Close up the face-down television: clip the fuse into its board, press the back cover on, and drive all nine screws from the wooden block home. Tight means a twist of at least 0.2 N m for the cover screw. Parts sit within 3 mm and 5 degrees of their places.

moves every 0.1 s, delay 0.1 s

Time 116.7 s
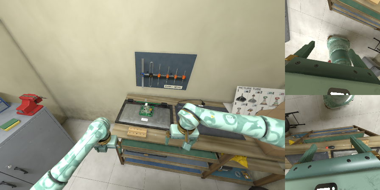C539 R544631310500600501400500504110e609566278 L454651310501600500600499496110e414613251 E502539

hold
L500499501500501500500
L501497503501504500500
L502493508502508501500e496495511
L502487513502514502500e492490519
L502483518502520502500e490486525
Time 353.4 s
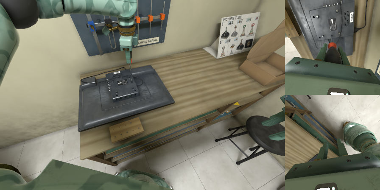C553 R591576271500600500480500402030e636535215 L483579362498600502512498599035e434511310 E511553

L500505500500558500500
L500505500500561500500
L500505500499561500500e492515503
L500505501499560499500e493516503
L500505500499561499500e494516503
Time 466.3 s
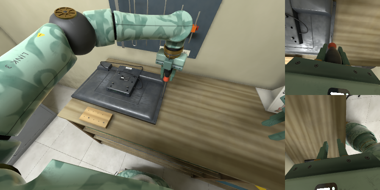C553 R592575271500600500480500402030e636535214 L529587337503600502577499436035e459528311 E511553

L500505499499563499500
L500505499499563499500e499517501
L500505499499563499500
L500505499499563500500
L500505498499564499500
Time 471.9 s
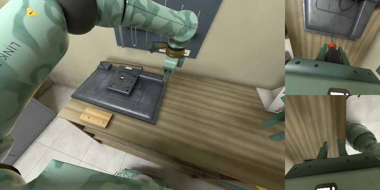C553 R591575270500600500480500402030e635534214 L528586337497600503537498593035e467511304 E511553

L498499499
L498502500
L499503500
hold
hold
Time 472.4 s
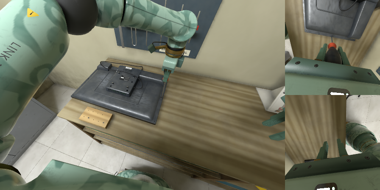C553 R591575270500600500480500402030e636534214 L528587337497600503537498593035e467511304 E511553

hold
L500502500
L500504500500504500500
L501505500500525500500
L501505500500547500500
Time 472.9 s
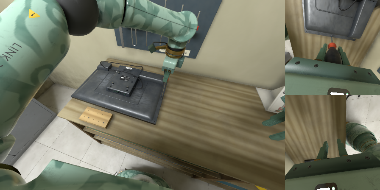C553 R591575271500600500480500402030e636535214 L528587337497600504549498587035e467513305 E511553

L501505500499559500500
L500505500499562500500e488517509
L501505500499563500500e490516507
L501505499500563500500
L501505499500563500500
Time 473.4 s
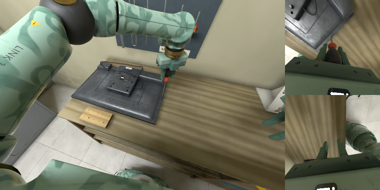C553 R592575271500600500480500402030e636535214 L529587337501600505600499499035e461520309 E511553

L500505500499563500500
L500505500499563500500
L500505499499563499500
L500505499499563499500
L500505499499562500500
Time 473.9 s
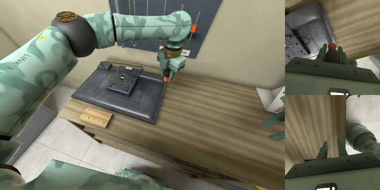C553 R592575271500600500480500402030e636535214 L529587337504600500544498410035e459530311 E511553

L500505498499563500500
L500505498499563499500e503515500
L499505499499563499500
L500505499499563499500
L500505499499563500500
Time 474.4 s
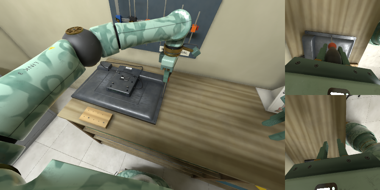C553 R592575270500600500480500402030e636535214 L529587337502600496439498421035e461536311 E511553

L499505499499563500500
L499505499499562499500
L499505499499563499500
L499505499499563500500
L499505500499563500500
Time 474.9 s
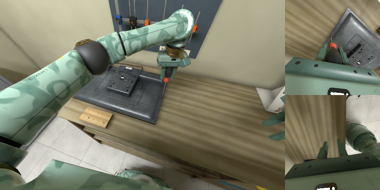C553 R592575270500600500480500402030e636535214 L528587337497600497402497520035e465543309 E511553

L499505500499562500500
L499505500499562500500
L499505501499562500500
L500504501499558500500
L500500500499538500500
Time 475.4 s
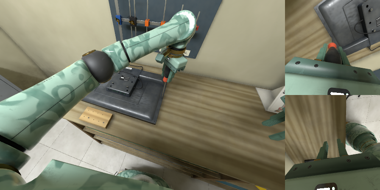C553 R591575270500600500480500402030e636535214 L528587337495600501471497596035e466549308 E511553

L499496500499512500500
L499496499500479499500
L499496499501454500500
L500498498500441500500
L501499499500439500500
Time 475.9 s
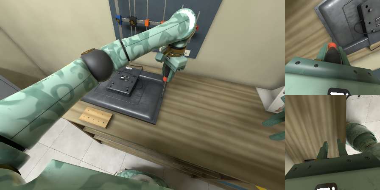C553 R591575270500600500480500402030e635534214 L528586337495600499435498576035e466545308 E511553

L500499499500439500500
L500499499501438500500
L500499499501438500500
L501499499500440500500
L501499499500439499500
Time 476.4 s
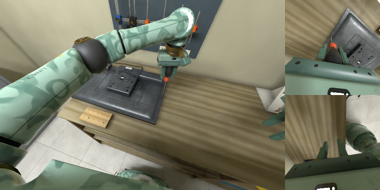C553 R591575270500600500480500402030e635534214 L529586336499600496403498475035e463539310 E511553

L500499499500439500500
L500499500500439500500
L501499500500439500500
L501499500500439500500
L500499500500438500500e495482500
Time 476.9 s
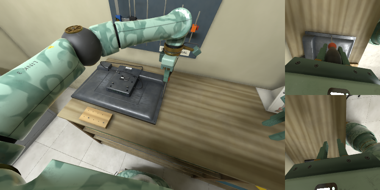C553 R591575270500600500480500402030e635534214 L529586336503600497478498402035e460533311 E511553

L500498500500438500500
L500498500500439500500
L499499500500439500500
L499499500500439500500
L499499500501439500500
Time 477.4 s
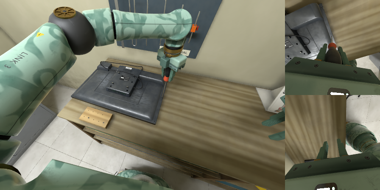C553 R591575270500600500480500402030e635534214 L529586337504600502578498437035e459524310 E511553

L499499500501439500500e506479494
L499499500500439500500
L499499500500439499500
L499499500500439499500
L499499499500438500500e508491494
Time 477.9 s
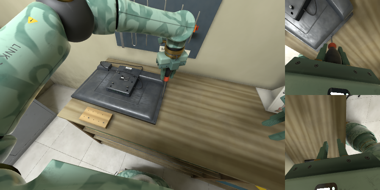C553 R591575270500600500480500402030e635534214 L528586337500600505591498542035e463515307 E511553

L499499499500439500500
L499499499501443500500
L499499499501464500500
L500500499500486500500
L500502499
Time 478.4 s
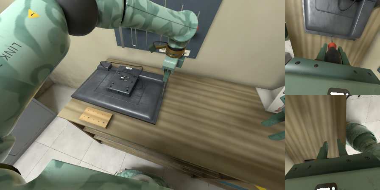C553 R591576271500600500480500402030e635535214 L528587337497600504537498593035e467512304 E511553

L500503500
hold
hold
hold
L499502499
L499504499500504500500
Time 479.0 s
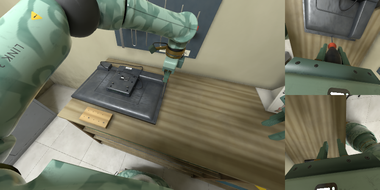C553 R592576271500600500480500402030e635535214 L528587337497600504537498593035e467512305 E511553

L500505500500525500500
L501505500500547500500
L501505500499560500500
L500505501499562500500e488517509
L500505500499563500500e489517508
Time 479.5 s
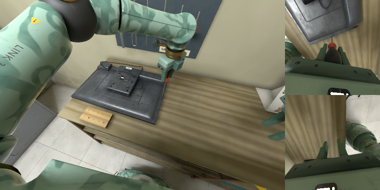C553 R592575271500600500480500402030e636535214 L529587337500600505591498541035e463517308 E511553

L501505500499562500500e490519507
L501505500499563500500e492520506
L500505499499562500500
L500505499500564499500
L500505499499563499500
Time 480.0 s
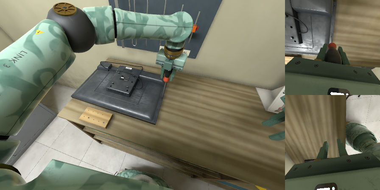C553 R592575271500600500480500402030e636535214 L529587337504600503577499437035e459526311 E511553

L500505499499563500500
L501505499499563500500
L500505499499563499500
L500505499499563499500
L499505499499563499500
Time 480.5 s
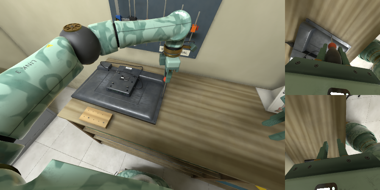C553 R592575271500600500480500402030e636535214 L529587337503600497477498403035e460535311 E511553

L499505499499562499500
L499505499499562499500
L499505499499563500500
L499505499499563500500e505512497
L499505500499563500500e505512497
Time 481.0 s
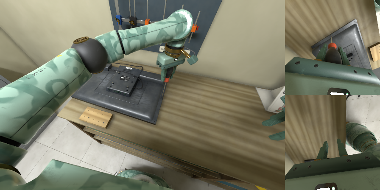C553 R591575271500600500480500402030e635535214 L528587337498600496403498476035e463541310 E511553

L499505500499563500500e504513497
L499505500499563500500
L499505500499563500500
L499505500499563500500
L499505501499563500500
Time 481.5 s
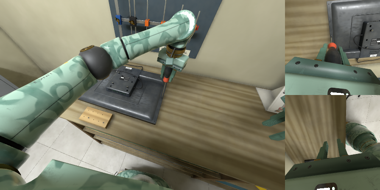C553 R591575270500600500480500402030e636534214 L528587337495600500435497576035e466546308 E511553

L499504501499559500500
L499500501499538500500
L499496500499512500500
L500496499500480500500
L500496498501454500500
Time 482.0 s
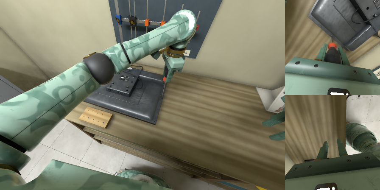C553 R591575270500600500480500402030e635534214 L528586337495600501473498596035e466548308 E511553

L500498499500441500500
L499499499500439499500
L500499499501438500500
L500499499501439500500
L501499499500438500500
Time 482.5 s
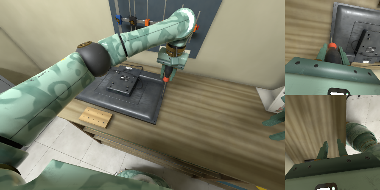C553 R591575270500600500480500402030e635534214 L528586336497600497402498521035e464541309 E511553

L500499499500439499500
L500499499500439500500
L500499499500439500500
L501499500500438500500
L501499500500439500500
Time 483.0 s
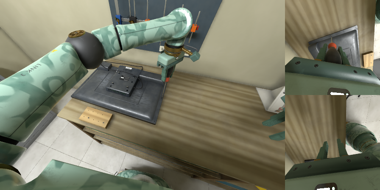C553 R591575270500600500480500402030e635534214 L529586336502600496438498421035e461535311 E511553

L501499500500439500500
L500499500500439500500
L500498500500439500500
L500499500500439500500
L500499500500438500500e499480497
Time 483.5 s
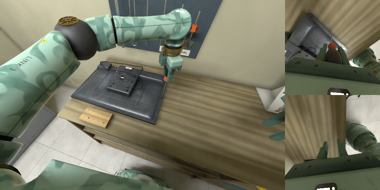C553 R591575270500600500480500402030e635534214 L529586337504600500542498409035e459528311 E511553

L499499500500438500500
L499498500501439500500
L499499500501439500500
L499499500500439499500
L499499500500439499500e509482493
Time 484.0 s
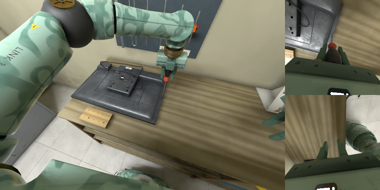C553 R591575270500600500480500402030e635534214 L529586337502600504600498498035e461519309 E511553

L499499500500439500500
L499499500500439500500e508491494
L499499499500439500500
L498499499500443500500
L499499499501463500500
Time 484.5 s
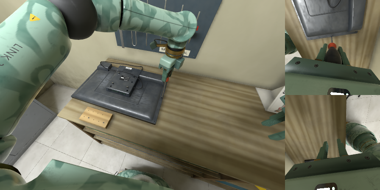C553 R592576271500600500480500402030e636535214 L528587337497600503549498587035e466513305 E511553

L500500500
L499502499500498500500
L499503499
hold
hold
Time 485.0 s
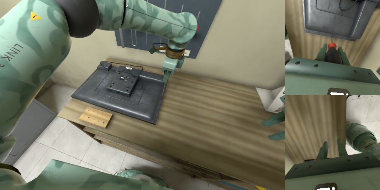C553 R592576271500600500480500402030e635535214 L528588337497600504537498593035e467513305 E511553

L500502500
L500504500500504500500
L500505500500524500500
L500505500500546500500
L501505500499558500500
L501505500499561500500
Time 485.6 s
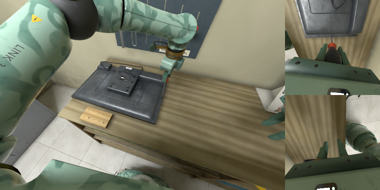C553 R592576271500600500480500402030e636535214 L528588337498600505572498570035e464517307 E511553

L501505500499562500500e489516507
L500505500499562500500
L501505500499561500500
L501505499499561499500
L500505499499562499500
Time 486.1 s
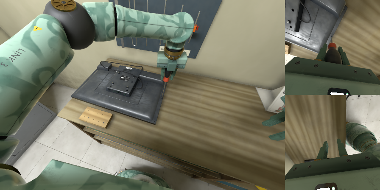C553 R591575270500600500480500402030e636534214 L529587337502600504595499470035e460524310 E511553

L500505499499562499500
L500505499499562499500
L500505499499562499500
L500505499499562499500
L500506498499562499500e503515500
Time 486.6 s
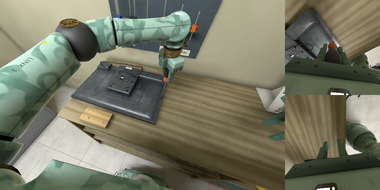C553 R592575270500600500480500402030e636534214 L529587337504600499517498402035e459534311 E511553

L500506498500561499500
L500506498499562499500
L499506499499561500500
L499506499499561500500
L499506499499562500500
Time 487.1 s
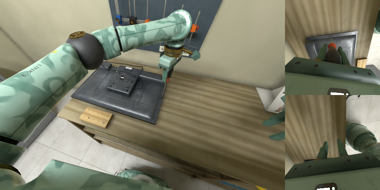C553 R591575270500600500480500402030e636534214 L529587336500600496422498438035e462539310 E511553

L499506500499558500500
L499506500499538499500
L499506500499517499500
hold
hold
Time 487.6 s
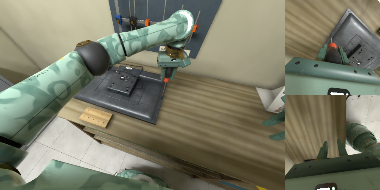C553 R592575270500600500480500402030e636534214 L528587337498600496400498498035e464542310 E511553

L497485498
L490466496500499500500
L472464491500485500500
L453478484500469500500
L442492481499462500500
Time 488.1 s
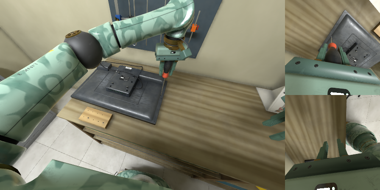C553 R591575270500600500480500402030e635534214 L521577334499600497401498484035e450534313 E511553

L439497481498460500500
L439499480498459500500
L440500480499460501500
L439500480499459501500
L439499481499460501500
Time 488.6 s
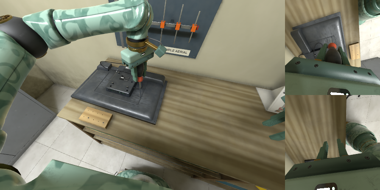C553 R591575270500600500480500402030e636534214 L490576324502600497436499423035e415528309 E511553

L439499480499460500500
L439499480499459500500
L439500481499460501500
L439500481499460501500
L439500480499459501500
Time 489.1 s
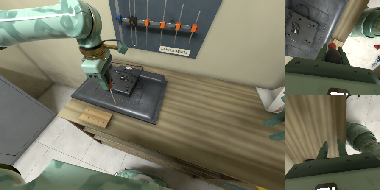C553 R591575270500600500480500402030e636534214 L459576315505600499502499400035e385525291 E511553

L439499480499459500500
L438499481499459500500
L443500482499462501500
L464500488500476501500
L486500495500490501500
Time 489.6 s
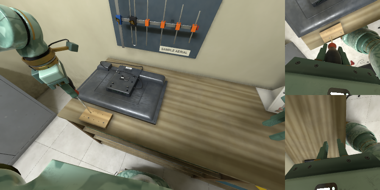C553 R592575270500600500480500402030e636534214 L429576306506600501566497425035e366532264 E511553

hold
hold
L499499499
hold
L500503500
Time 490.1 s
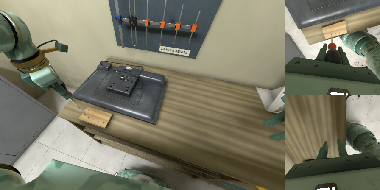C553 R592575270500600500480500402030e636534214 L428576305505600502568498427035e366532263 E511553

L500510500
L499515500
L499516499
L500514499
L501510499
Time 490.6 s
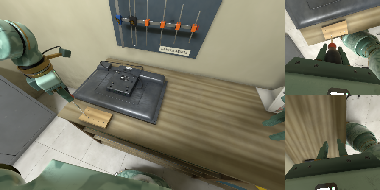C553 R591575270500600500480500402030e636534214 L428583305505600501568498427035e366534263 E511553

L500507500
L500504500
L500502499
L500501499
L500496500
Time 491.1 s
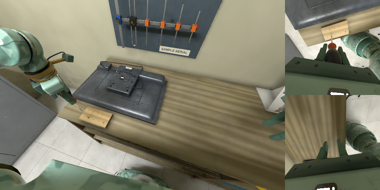C553 R591575270500600500480500402030e636534214 L428586305505600502568498427035e365534263 E511553

L500487500
L504476501
L511469502
L512474503
L507486502
